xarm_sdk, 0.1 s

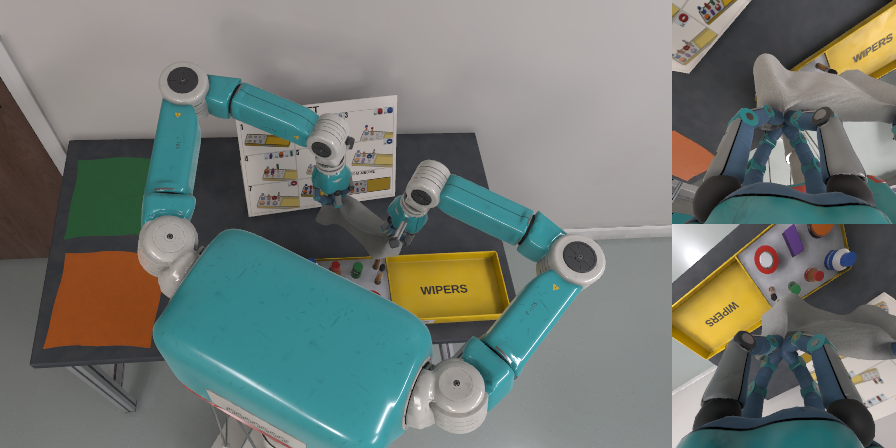R 372 -55 1080, -1 13 -99, 70 71 9, 0, tips 0 -9 120, 5 0 118, 0 4 117, -7 0 119. L 376 101 1080, 0 -14 -99, 71 -70 10, 5, tips 0 10 120, 9 0 120, 0 -9 120, -5 0 118. Base. Camera -253 -128 2167, 46 16 -87, 45 -89 8
right.set_servo_cartesian([371.9, -55.5, 1079.9, 174.9, -5.5, 135.9])
right.set_gripper_position(0)
right.move_thumb(0.0, -9.4, 119.8)
right.move_index(5.4, 0.0, 118.3)
right.move_middle(0.0, 3.6, 117.4)
right.move_ring(-6.7, 0.0, 119.4)
left.set_servo_cartesian([375.6, 101.5, 1079.9, 174.4, 6.0, 44.9])
left.set_gripper_position(33)
left.move_thumb(0.0, 9.6, 120.0)
left.move_index(9.5, 0.0, 119.7)
left.move_middle(0.0, -8.7, 120.0)
left.move_ring(-5.2, 0.0, 118.3)
base.move(0.0, 0.0, 0.0)

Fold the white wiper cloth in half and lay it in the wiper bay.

right.set_servo_cartesian([372.1, -55.4, 1079.3, 175.0, -5.5, 135.8])
right.move_thumb(0.0, 16.5, 98.7)
right.move_index(-26.5, 0.0, 85.8)
right.move_middle(0.0, -25.4, 87.3)
right.move_ring(27.0, 0.0, 84.6)
left.set_servo_cartesian([376.7, 101.0, 1079.9, 174.4, 6.0, 44.8])
left.set_gripper_position(0)
left.move_thumb(0.0, -5.2, 110.0)
left.move_index(-14.5, 0.0, 103.5)
left.move_middle(0.0, 14.1, 103.5)
left.move_ring(14.2, 0.0, 104.2)
